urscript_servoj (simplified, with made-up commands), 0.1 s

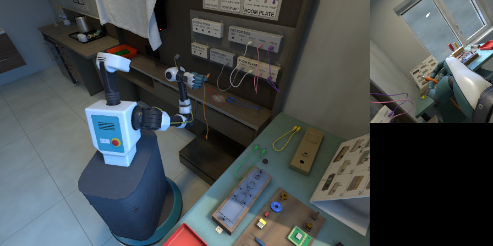R joints 59 19 119 -100 -104 88, 333 -437 1086, 16 -98 -11, -95 -19 25, 0, tips 18 35 107, 19 56 107, 7 45 62, -10 43 56, -22 42 51. Torso joints 124. Base. Camera -597 -533 1643, 71 19 -68, 19 -98 -7
servoj([1.0356, 0.3376, 2.0853, -1.7391, -1.8080, 1.5343])
rq_move(254)
set_thumb([0.018, 0.035, 0.107])
set_index([0.019, 0.056, 0.107])
set_middle([0.007, 0.045, 0.062])
set_ring([-0.010, 0.043, 0.056])
set_little([-0.022, 0.042, 0.051])
set_torso([0.124])
set_base([0.000, 0.000, 0.0000])

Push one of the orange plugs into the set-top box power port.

servoj([0.9785, 0.3243, 2.0551, -1.7408, -1.8143, 1.5802])
set_thumb([0.018, 0.042, 0.104])
set_index([0.020, 0.049, 0.104])
set_torso([0.148])
